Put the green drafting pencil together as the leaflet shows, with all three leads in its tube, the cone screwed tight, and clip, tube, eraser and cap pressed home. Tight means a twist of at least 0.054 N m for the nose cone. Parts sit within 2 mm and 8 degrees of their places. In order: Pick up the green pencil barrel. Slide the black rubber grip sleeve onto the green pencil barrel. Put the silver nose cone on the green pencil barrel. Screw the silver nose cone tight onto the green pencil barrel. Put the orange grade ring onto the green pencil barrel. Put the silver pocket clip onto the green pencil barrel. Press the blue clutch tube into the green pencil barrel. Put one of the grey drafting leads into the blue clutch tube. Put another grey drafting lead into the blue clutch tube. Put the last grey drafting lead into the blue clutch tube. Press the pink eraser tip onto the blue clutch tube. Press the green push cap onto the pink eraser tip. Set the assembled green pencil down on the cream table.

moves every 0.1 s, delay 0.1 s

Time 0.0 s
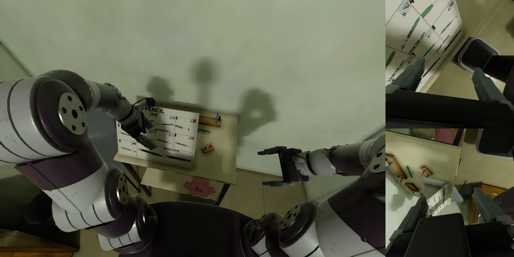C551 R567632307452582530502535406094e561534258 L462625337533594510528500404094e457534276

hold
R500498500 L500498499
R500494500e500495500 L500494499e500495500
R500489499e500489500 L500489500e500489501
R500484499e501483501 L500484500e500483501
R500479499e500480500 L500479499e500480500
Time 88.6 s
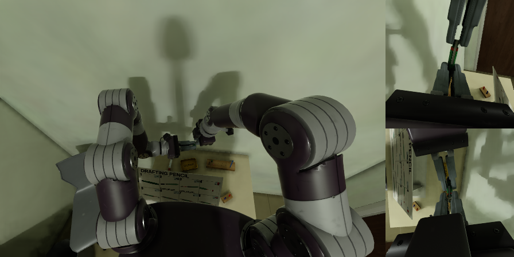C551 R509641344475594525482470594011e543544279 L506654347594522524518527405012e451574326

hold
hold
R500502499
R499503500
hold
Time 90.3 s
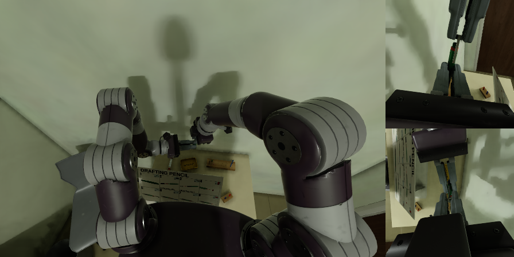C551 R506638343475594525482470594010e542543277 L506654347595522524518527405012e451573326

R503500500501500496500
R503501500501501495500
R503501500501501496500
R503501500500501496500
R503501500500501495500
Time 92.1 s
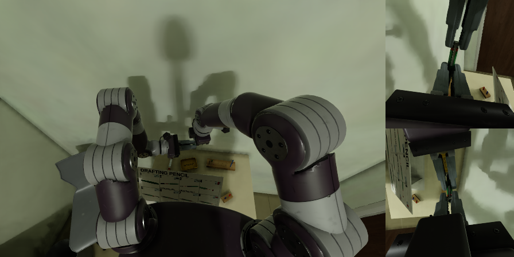C551 R508641344488596527481472594010e539544280 L506654347595522524518527405012e451573326

R500501499
R500501499
R500501499
R500502499
R500502500
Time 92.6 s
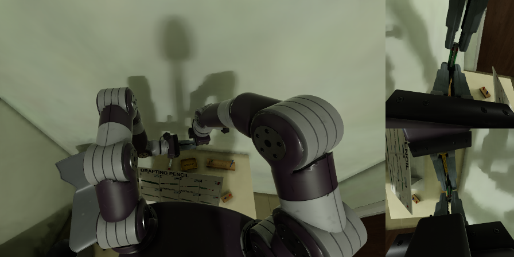C551 R508642344488596527481472594011e539544280 L506654347594522524518527405012e451573326

hold
R500501499
hold
hold
R500501499500500500512
hold
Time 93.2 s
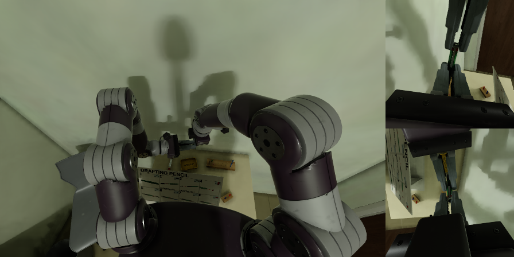C551 R507642344489596526481472594021e539544280 L506654347594522524518527405012e451573326

hold
hold
R504494498500501500494
R510485497500503501500
R522486501501510502500
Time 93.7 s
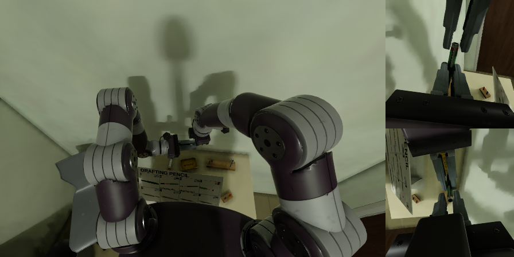C551 R509640344489596527482472594017e540543279 L506654347595522524518527405012e451573326

R537498508501520504500
R548511514501528506500
R552521516500532507500
R549532514498533508500
R543545511496532508500
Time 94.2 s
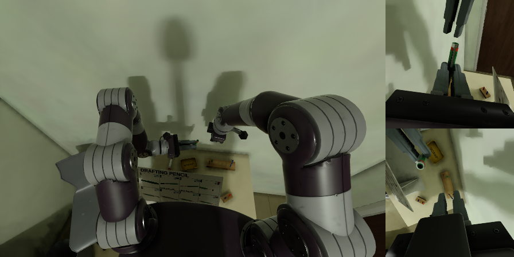C551 R532647351491595531532474591017e547546284 L506654347595522524518527405012e451573326

R538554509494531507500
R535559507493530506500
R534560507493530506500
R534560507494530505500
R534560506494530505500
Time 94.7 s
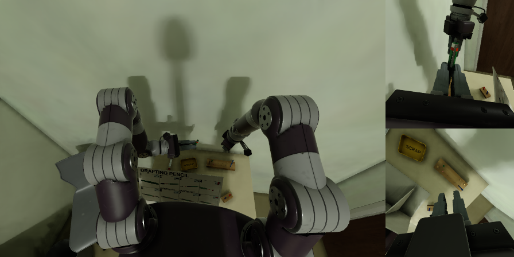C551 R551678356494597522578491562017e554564306 L506654347595522524518527405012e451573326

R533560506494529504500
R530557506494527503500
R524551505495523502500
R516541503498516501500
R508530500500508500500
